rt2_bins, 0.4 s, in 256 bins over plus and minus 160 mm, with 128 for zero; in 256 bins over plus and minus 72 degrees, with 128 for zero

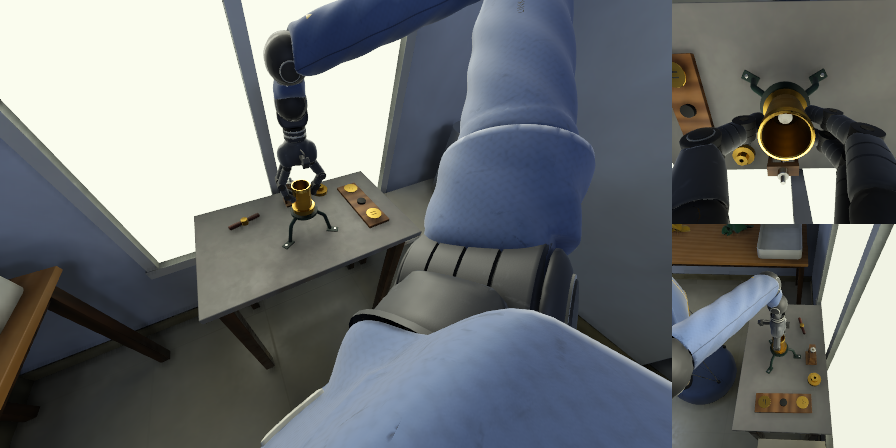R 578 -424 167, 0 1 -100, 45 89 0, 49, tips 0 -35 176, 15 36 178, -15 36 178. Base. Camera 109 -67 607, 47 -52 -71, -74 -67 0

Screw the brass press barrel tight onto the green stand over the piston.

0 127 129 128 128 128 61 199 128 127 128 128 129 128 128 129 128 128 128 128
